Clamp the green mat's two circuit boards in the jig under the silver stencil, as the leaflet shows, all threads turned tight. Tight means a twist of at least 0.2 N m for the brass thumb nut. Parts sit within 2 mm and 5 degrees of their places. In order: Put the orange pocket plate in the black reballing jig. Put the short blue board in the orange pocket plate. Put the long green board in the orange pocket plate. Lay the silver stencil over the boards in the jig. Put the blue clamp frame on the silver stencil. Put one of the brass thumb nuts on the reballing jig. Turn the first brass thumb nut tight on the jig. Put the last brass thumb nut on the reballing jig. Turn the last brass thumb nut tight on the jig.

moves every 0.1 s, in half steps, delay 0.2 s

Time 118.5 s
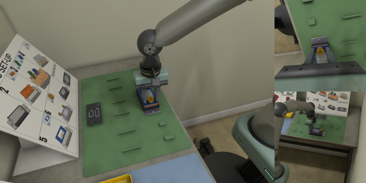C542 R506615363500600500404500471035e586514355

R500500498500388500500
R500500500500388500500
R500500500502388500500e502504522
R500500500502388500500
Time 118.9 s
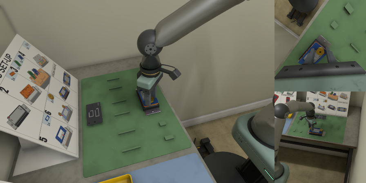C542 R506615363500600500460500408035e586514359

R500500502500388500500
R500500500500388500500
R500500500500388500500
R500500500500388500500e501508530
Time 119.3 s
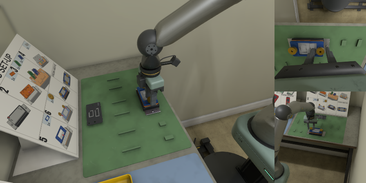C542 R506615363500600500545500411035e587515364

R500500500500388500500
R500500500500388500500
R500500498500388500500
R500502500500388500500e501516540
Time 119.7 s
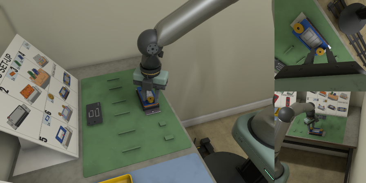C542 R506615363500600500597500477035e588517370

R500500500500394500500
R500500502500436500500
R500500500500480500500
hold
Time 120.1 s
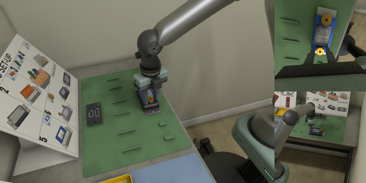C542 R506615363500600500581500558035e588520378

hold
R500500500500550500479
R500500500500598500500
R500500498500612500500
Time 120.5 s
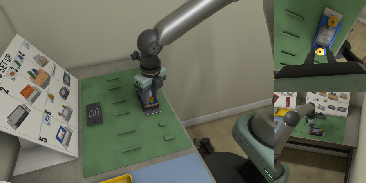C542 R506615363500600500576500565035e588520379

R502500500500612500500
R500500500500612500500e497490472
R500500500500612500500
R500500500500612500500
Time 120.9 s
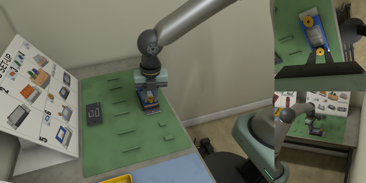C542 R506615363500600500599500490025e588517370

R500500500500612500500
R500498500500612498500
R500498500500612498500e497498484
R500498500500612500500
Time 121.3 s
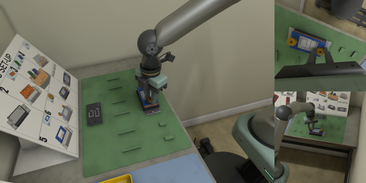C542 R506615363499600500557500418025e587515364

R500498500500614500500
R500498500500614500500
R500498500500612500500
R500498500500612500500
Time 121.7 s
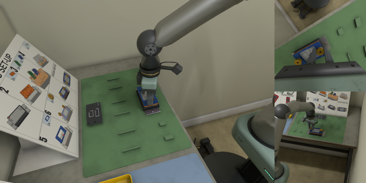C542 R506615363500600500473500404025e586515360

R500498500500612500500
R500498502500612500500e501498492
R500498502500614500500
R500498502500612500500
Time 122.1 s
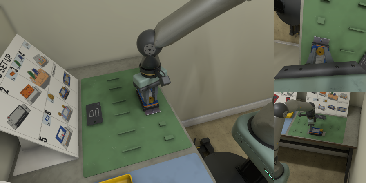C542 R506615363500600500409500459025e586514355

R500498502502612500500
R500498502502612500500
R502498502500614500500
R502498500500612500500
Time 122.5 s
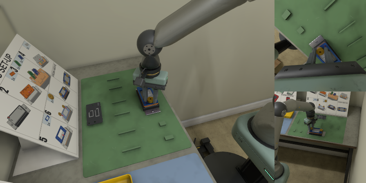C542 R506615363500600500410500543025e585514353

R502498500500604500500
R502498500500564500500
R502498500500522500500
hold
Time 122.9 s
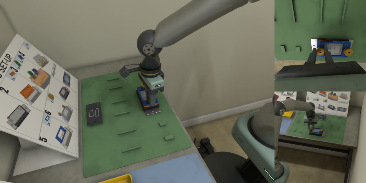C542 R506615363500600500473500596025e585514349

hold
R502498500500450498510e502500514
R502498500500402498500
R500498502500388500500
